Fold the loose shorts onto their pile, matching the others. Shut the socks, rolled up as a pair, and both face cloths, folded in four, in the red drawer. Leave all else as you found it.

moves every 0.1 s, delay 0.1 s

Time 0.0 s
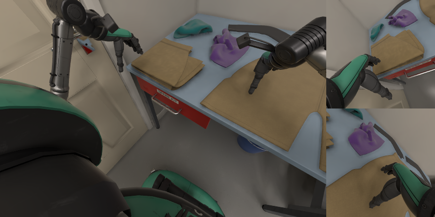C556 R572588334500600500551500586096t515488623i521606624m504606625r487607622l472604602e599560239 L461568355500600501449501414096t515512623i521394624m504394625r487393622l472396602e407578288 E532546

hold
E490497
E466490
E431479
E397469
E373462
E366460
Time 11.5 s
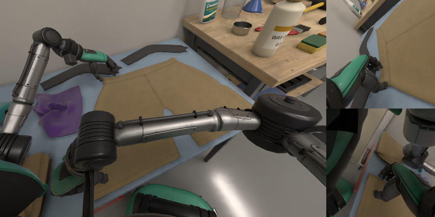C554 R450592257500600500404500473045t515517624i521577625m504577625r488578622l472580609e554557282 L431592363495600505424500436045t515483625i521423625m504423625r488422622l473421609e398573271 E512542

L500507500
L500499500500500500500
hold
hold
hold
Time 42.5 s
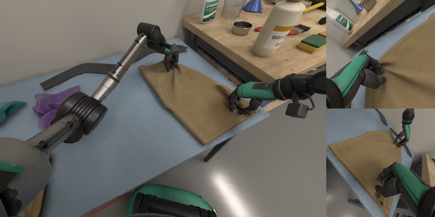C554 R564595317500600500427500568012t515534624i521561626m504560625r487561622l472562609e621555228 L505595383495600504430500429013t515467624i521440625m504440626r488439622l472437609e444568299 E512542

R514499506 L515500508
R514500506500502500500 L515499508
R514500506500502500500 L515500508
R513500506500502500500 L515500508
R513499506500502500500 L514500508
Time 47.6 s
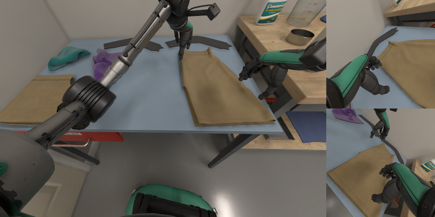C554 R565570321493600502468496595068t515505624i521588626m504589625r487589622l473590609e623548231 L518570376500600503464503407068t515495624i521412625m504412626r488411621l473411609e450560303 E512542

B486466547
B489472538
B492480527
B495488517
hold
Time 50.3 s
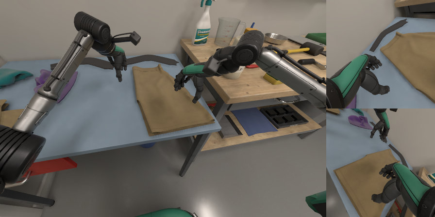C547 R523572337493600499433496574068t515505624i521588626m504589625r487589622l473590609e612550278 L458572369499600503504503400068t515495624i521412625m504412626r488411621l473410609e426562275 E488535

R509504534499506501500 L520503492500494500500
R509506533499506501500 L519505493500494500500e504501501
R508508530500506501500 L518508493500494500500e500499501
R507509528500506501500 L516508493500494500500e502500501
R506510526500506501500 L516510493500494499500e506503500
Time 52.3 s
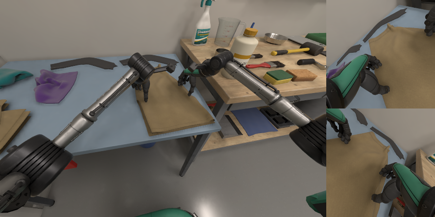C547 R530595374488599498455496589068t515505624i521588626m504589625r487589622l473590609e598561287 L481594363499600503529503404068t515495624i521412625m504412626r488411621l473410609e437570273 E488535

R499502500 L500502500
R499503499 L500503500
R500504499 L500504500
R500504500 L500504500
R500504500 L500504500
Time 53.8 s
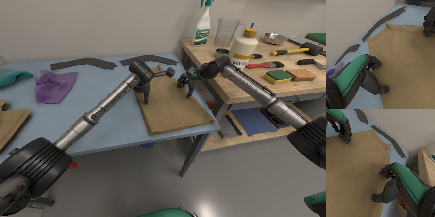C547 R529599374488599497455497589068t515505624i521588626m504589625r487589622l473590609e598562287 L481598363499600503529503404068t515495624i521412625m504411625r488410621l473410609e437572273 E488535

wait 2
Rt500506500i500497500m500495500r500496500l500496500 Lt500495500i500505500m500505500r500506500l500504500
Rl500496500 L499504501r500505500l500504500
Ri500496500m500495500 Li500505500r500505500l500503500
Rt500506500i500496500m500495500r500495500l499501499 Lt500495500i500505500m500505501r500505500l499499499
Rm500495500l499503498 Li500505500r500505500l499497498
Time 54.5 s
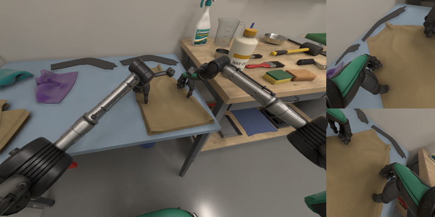C547 R529599374488599497455497589062t515507624i521585626m504584625r487584622l474583611e598562287 L481598363499600503529503404061t515492624i521418625m504416625r488415621l474418611e437572273 E488535

Rt500506500i500496500m500495500r500495499l499503498 L500504500t500495500i500505500m500505500r500505500l499496498
Rt500506501i500496500m500495500r500495499l499508498 Lt500495500i500505500m500505500r500505500l499492498
Ri500496500m500495500r500495500 Li500505500m500505500r500505500
Rt500506500i500495500m500495500r500495500 L499504501t501495500i500505500m500505500r500505500l499493498
Rt500505500i500495500m500495500r500495500 Lt501495500i500505500m500505500r500505500
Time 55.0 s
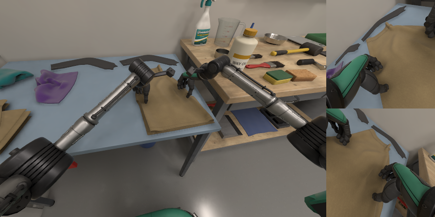C547 R529598374488599497455497589054t515509625i521579626m504577625r487576622l473590609e598562287 L481598363499600503529503404051t514489624i521424625m504423625r488422621l473411609e437572273 E488535

Ri500494500m500495500r500495500 Lt501495500i500505500m500505500r500505500
Rt500506500i500494500m500495500r500495500 Lt500494500i500505500m500505500
Ri500494500m500494500r500495500 L500505500i500505500m500505500r500504500
Ri500493500m500494500r500495500 Li500506500m500505500r500504500
Rt500506500i500493500m500494500r500495500 Lt501495500i500506500m500505500r500504500
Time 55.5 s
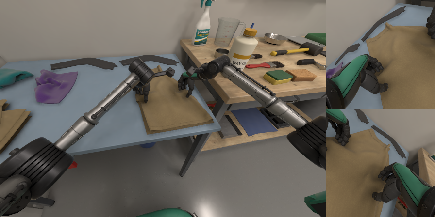C547 R529598374488599497455497589044t515512624i521570626m504571626r488569621l472590609e598562287 L481598363499600503529503404042t514487624i521431626m504429625r488427621l473411609e437572273 E488535

Ri500493500m500494500r500495500 L499505501t501494500i500506500m500505500r499504500
Rt500506500i500493500m500494500r500495500 Li500507500m500505500r499504500
Rt500506500i500493500m500494500r500495500 Lt501494500i500507500m500505500r500504500
Rt500506500i500492499m500494499r500495500 Lt500494500i500507499m500505500r500504500
Rt499507500i500492499m500494499r500495500 L499504500t500494500i500508499m500505500r500504500
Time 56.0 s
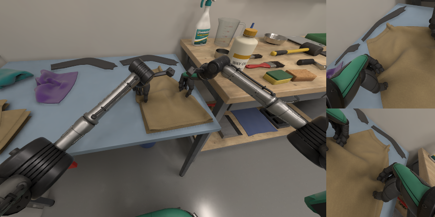C547 R529598374487599498455496589031t516515625i521560626m504563626r488561622l472590609e598562287 L481598363499600503529503404031t515484625i521439626m504436625r488433621l473411609e437572273 E488535

Ri500493500m500494500r500495500 Lt500494500i500508499m500505500r500504500
Rt499507500i500494500m500495500r500495500 L499505501t500493500m500505500r500504500
Rt499507500i500494500m500495500r500495500 Lt500493500i500506500m500505500r500504500
Rt500508499i500493498m500494499r500495500 Lt500492500i500506500m500505500r500504500
Rt500509499i500493498r500495500 Lt500492499i500506499m500506499r500504500
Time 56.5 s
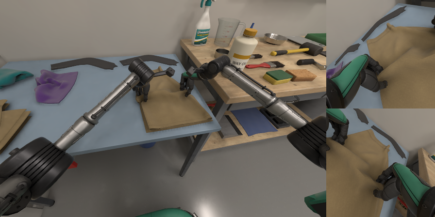C547 R529598374487599498455496589019t515520625i521552626m504555626r488554622l472590609e598562287 L481598363499600503529503404019t515479625i521447626m504443626r488438621l473411609e437572273 E488535

Rm500495500r500495500 Lt500492499i500507498m500506499r500504500
Rt499502500m500495500r500495500 L500505500t500496499m500506499r500504500
Rm500495500 Lm500505500r500504500
Rt499504500i499500500m500499500 Lm500504500r500505500
Rt501520496i498493497m500496498 Li499500500r500505500
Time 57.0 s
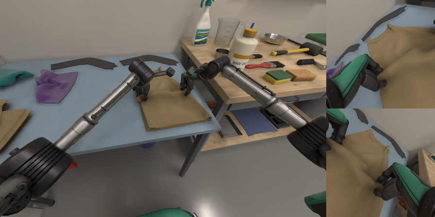C547 R529598374487599498455496589013t516521625i521548625m504550626r488547622l472590609e598562287 L481598363499600503529503404011t514477625i521452625m504450625r488443622l472411609e437572273 E488535

Rt503536488i498484493m501492495l500499500 Lt502482496i499507497m500503498r500510500l500499500
Rt505547478i497476487m501488493l500498501 Lt504466488i498516492m501507495
Rm501487493l500498501 Lt506454478i497523487m501510493l500501500
Ri498475486l500497501 Lt505457479r501507497
Rm501487493l501499500 Lr502507496
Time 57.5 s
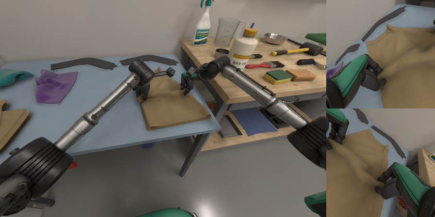C547 R529598374487599498455496589004t516530624i521549625m504549625r488547622l472588610e598562287 L481598363499600503529503404004t515471624i521453624m506452624r487450622l472412609e437572273 E488535

R500506501t504542479m501486493 Li497522488m499510495l500502500
L499504501t505458479i497523487m499511495
R501505500t505543478m502486493l500503499 Lr500504498l500502500
L499505501t505457479m499512494l500502500
Lt506456478
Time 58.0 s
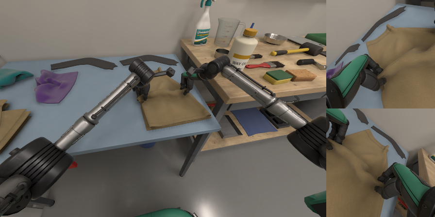C547 R529598374487599498455496589004t517530624i521549625m504548626r488546621l473585610e598562287 L481598363499600503529503404004t515471624i521453625m504453625r488452621l472415609e437572273 E488535

Lm501512494l500502500
hold
Ll500501500
Lm502512493l500502500
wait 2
Ll500501500
Ll500501500
L499504500
Ll500502500
L499505501
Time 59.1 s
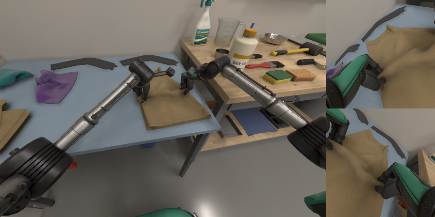C547 R529598374487599498454496589004t517530624i521549625m504548626r488547622l472586610e598562287 L481598363499600503529503404003t515471624i521452625m503453625r487452621l472421609e437572273 E488535

Lt506455477
Ll501502500
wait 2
Ll500501500
hold
Ll500501500
Ll500501500
hold
Ll500501500
Ll500501500
hold
R501505501 L499504500l500501500
R501499501 L499498500l500502500
R501491500499501499500 L499490501
R501483500500501500500 L499483501l500502500
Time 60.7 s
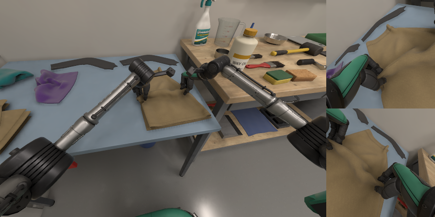C547 R529598374488599498455496589003t517530624i521549625m504548626r488547622l472587610e598562287 L481597363499600503529503404003t515470624i521452625m503453625r487452621l472425609e437571273 E488535

R500479500502500500500 L499479500502499500500r501503499l500502500
R500478498503500501500 L499478498504500500500
R499479497504500501500 L499478498504500500500l500502500
R499479497504500501500 L499479498504500501500l500502500
R499480498505500500500 L499480497504499501500l500502500
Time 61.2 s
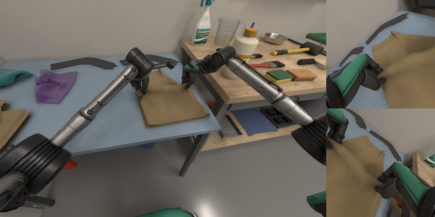C547 R529588373487599502455492589003t517530624i521549625m504548626r488547622l472587610e600559286 L480587362499600507529507405003t515470624i521452625m503453625r488455620l472428609e436569274 E488535

R499479497505500501500 L498480496504500501500l500503500
R497480496504500501500 L498479496504500501500
R497480495504500501500 L497480495504500501500l501503500
R498480495504500501500 L498480495504500501500l501503499
R498480495504500501500 L497480495504500501500
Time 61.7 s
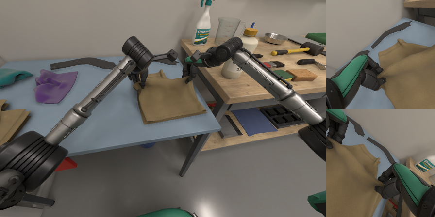C547 R528578372485598510455485588003t517530624i521549625m504548626r488547622l472587610e602557285 L479577361497599514529515405003t515470624i521452625m503453625r488455620l472432609e434568274 E488535

R497480495504500501500 L497479495504500501500l500502500e492495501
R496480494504500501500 L496480494505500501500e491494501
R496480494504500501500 L496481494504500501500l500501500e489492502
R498486495503500500500 L497487495l500502500e492493501
L499494498501500500500
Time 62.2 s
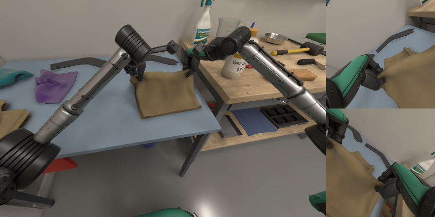C547 R526568369484597517456478587003t517531624i521549625m504548626r488547622l472587610e603555285 L478567358495598522529522407003t515470624i521452625m503452626r488455620l473435609e430565275 E488535

hold
Ll500502500
hold
R499499500 Ll500502500
R499493500501500500500 L500493499501500500500l500502500
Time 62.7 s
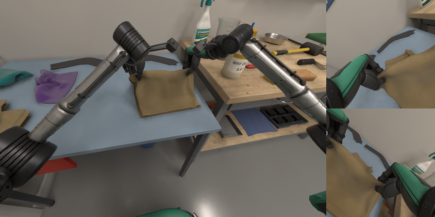C547 R526567369484597517456477587003t517531624i521550625m504548626r488547622l472587610e603555285 L478567358495597522529523407003t515470624i521451625m503452626r488455620l472438609e429565275 E488535

R499480499503500501500 L499480499503500501500e495487505
R499469498504500501500 L499469499504500501500l500502500e489475508
R498465497505500501500 L497465498505500501500l500502500e485469509
R497466498505500501500 L497466497505500501500e488472507
R496468498505500501500 L495468498505500501500l500502500e489475505
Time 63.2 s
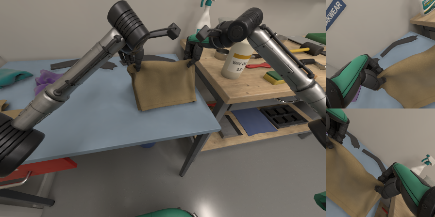C547 R525554369483596524456471585003t517531624i521550625m504548626r488547622l472587610e603552287 L477553358494596529528529409003t515469624i521451625m503452626r488455620l472440609e425554278 E488535

R496469498505500502500 L495469498504500501500e491477503
R495471497505500502500 L494472498504500501500l501502500e492482502
R494474497505500501500 L494474497505500501500l501502500
R493477497505500501500 L494477497505500501500
R493479498505501501500 L492479498505501501500l500502499
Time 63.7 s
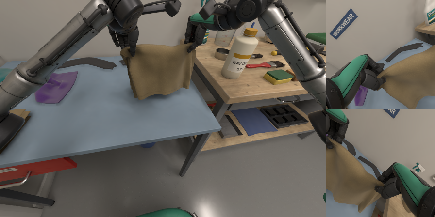C547 R522541368480593531457463582003t517531624i521550625m504549626r488547622l472587610e601549289 L474540357492593536528537411003t515469624i521451625m503452626r488455620l473443609e421546279 E488535

R492481497504502501500 L491481498504502501500
R490483496503504500500 L490483498503504500500
R487484495502506500500e491492509 L488484499502506500500
R485485493502507500500 L484486500502506500500
R482485492502506500500 L482486500502506500500
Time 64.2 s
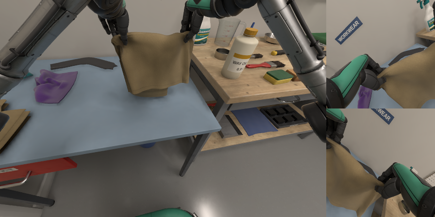C547 R517532367482591538463458583003t517531624i521550626m504549626r488547622l472587610e597547293 L469531357494591541521542412003t515469624i521451625m503452626r488455620l473444608e416545277 E488535

R480486491502506500500 L480486501502507500500
R478485490502507500500 L478486502502507500500
R476487488502507500500 L476487502502507500500
R473488487502506500500 L474488502502506500500
R472489486502506500500 L471489503502506500500
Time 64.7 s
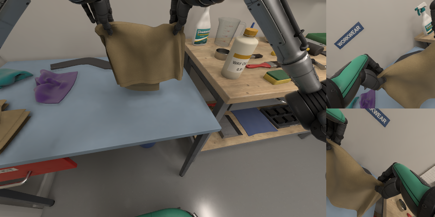C547 R506526362487590542472456585003t516531624i521550625m504549626r488547622l472587610e586544300 L458525358499590545511544411003t516469624i521451625m503452626r488455620l473444608e408545272 E488535

R470490486502507500500 L470491504502506500500
R469491485502507500500 L468492504502507499500
R467493484502506500500 L467493504503507499500
R466494483502506500500 L466494504503506500500
R464496483502506500500e465487508 L465496504502506500500
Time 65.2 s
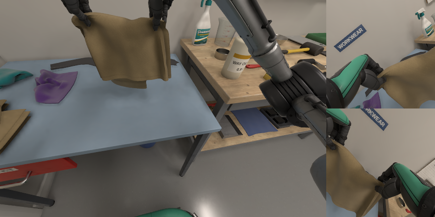C547 R490522354491588546482453586003t516531624i521550625m503549626r488547622l472587610e570539306 L442522360504588548501548412003t516469624i521450625m503452626r488455620l473444608e399547265 E488535

R470497486502506500500 L470497503502505500500
R484498492 L483498501
R496499497 L496500500
hold
L502499500500500500500
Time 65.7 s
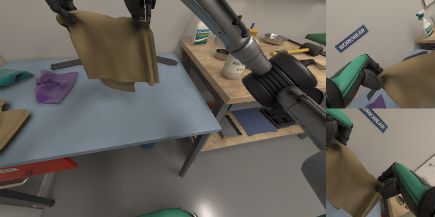C547 R483522351494587548486451586003t516531624i521550626m503549626r488547622l472587610e562536308 L434521361506587549497549413003t516469624i521450625m503452626r488455620l473444608e396547262 E488535

hold
L499499499
hold
hold
hold
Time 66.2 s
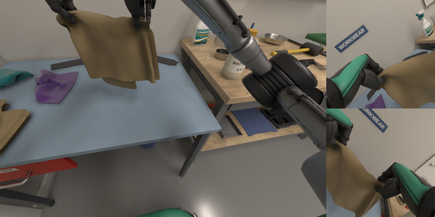C547 R483522351494587548486451586003t516531624i521550626m503549626r488547622l472587610e562536308 L434521361507587549497549413003t516469624i521450625m503452626r488455620l473444608e396547262 E488535

L500499499 E504499
E522497
E547494
E567492
E566493
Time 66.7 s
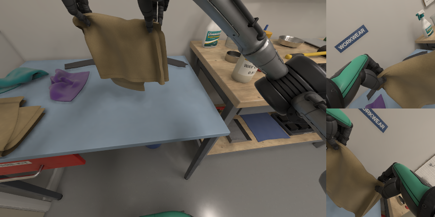C546 R499522352501587549498451587003t516531624i521550626m503549626r488547622l472587610e573537298 L452522369513587548485549414003t516469624i521450625m503452626r488455620l473444608e402548275 E496534

R500499499 E546495
hold
hold
hold
hold
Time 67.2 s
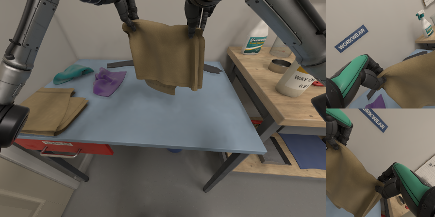C545 R518522350508587548512451587003t516531624i521550626m503549626r488547622l472587610e583537286 L475522374520587545472549417003t516469624i521450625m503452626r488455620l473444608e410548290 E505533

hold
hold
B500501501
B501507508
B501518523
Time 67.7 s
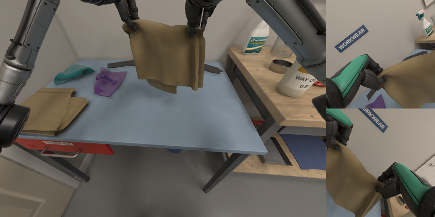C545 R518522350508587548512451587003t516531624i521550626m503549626r488547622l472587610e582537286 L475522374520587545472549418003t516469624i521450625m503452626r488455620l473444608e409548290 E505533

B502532539
B502544554
B503554565
B502560573
B502562576
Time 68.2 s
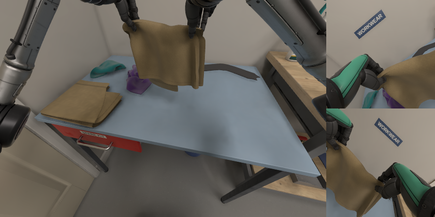C546 R518522350508587548512452587003t516531624i521550626m503549626r488547622l472587610e583537286 L475522374520587545472549417003t516469624i521450625m503452626r488455620l473444608e410548290 E505533

B502560575
B502555569
Rt504542478 B502548558
L503498498 B502537544
B502523528
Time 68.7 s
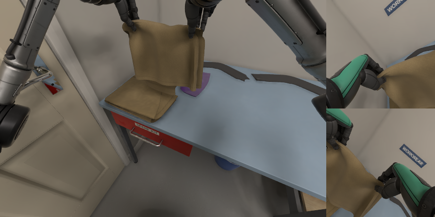C546 R519522350509587548511451587003t517531624i521550626m504548626r488547622l472587610e584537286 L475522374521587545472549417003t515469624i521450625m503452626r488455620l473444608e412548290 E505533

hold
hold
hold
hold
hold
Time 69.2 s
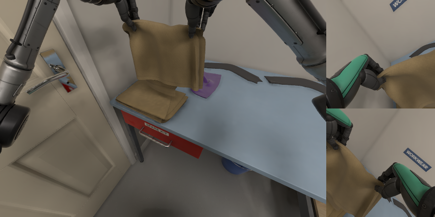C545 R519522350508587548512451587003t517531624i521550626m504548626r488547622l472587610e582537286 L475522374520587545472549418003t515469624i521450625m503452626r488455620l473444608e410548290 E505533

Lr500502499
hold
hold
hold
hold
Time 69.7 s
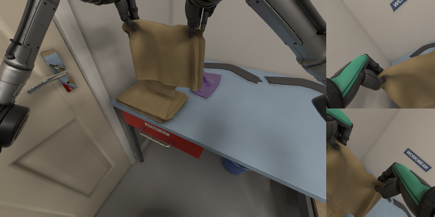C545 R519522350508587548512451587003t517531624i521550626m504548626r488547622l472587610e582537286 L475522374520587545472549418003t515469624i521450625m503452626r488455620l473444608e410548290 E505533

hold
hold
hold
hold
hold
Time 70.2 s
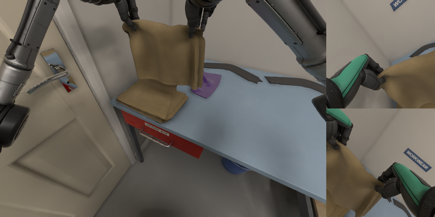C545 R519522350508587548512451587003t517531624i521550626m504548626r488547622l472587610e583537286 L475522374520587545472549418003t515469624i521450625m503452626r488455620l473444608e410548290 E505533

hold
hold
hold
hold
hold
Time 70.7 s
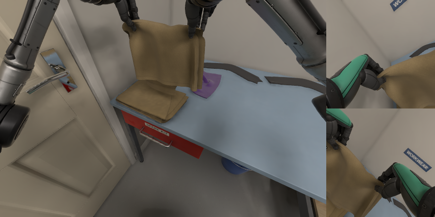C545 R519522350508587548512451587003t517531624i521550626m504548626r488547622l472587610e583537286 L475522374520587545472549418003t515469624i521450625m503452626r488455620l473444608e410548290 E505533

hold
hold
hold
hold
hold
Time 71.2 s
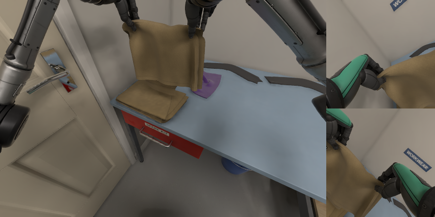C545 R519522350508587548512451587003t517531624i521550626m504548626r488547622l472587610e583537286 L475522374520587545472549418003t515469624i521450625m503452626r488455620l473444608e410548290 E505533

hold
hold
hold
hold
hold
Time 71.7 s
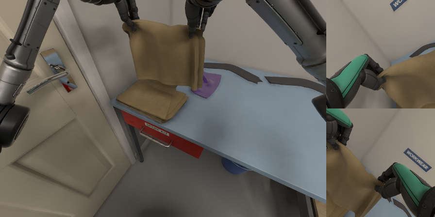C545 R519522350508587548512451587003t517531624i521550626m504548626r488547622l472587610e583537286 L475522374520587545472549418003t515469624i521450625m503452626r488455620l473444608e410548290 E505533

hold
hold
hold
B500499500
B499490500
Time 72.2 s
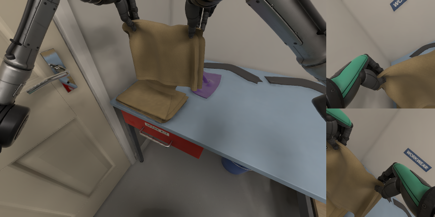C545 R519522350508587548512451587003t517531624i521550626m504548626r488547622l472587610e583537286 L475522374520587545472549418003t515469624i521450625m503452626r488455620l473444608e410548290 E505533

B498478500
B498470500
B498475499
hold
hold
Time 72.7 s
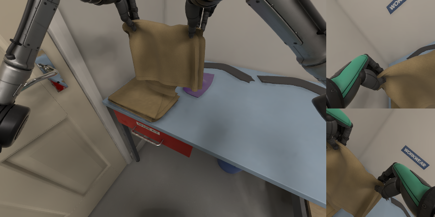C545 R519522350507587548512451587003t517531624i521550626m503548626r488547622l472587610e580537286 L475522374519587545471549418003t515469624i521450625m503452626r488455620l473445608e408548290 E505533

hold
hold
hold
hold
hold
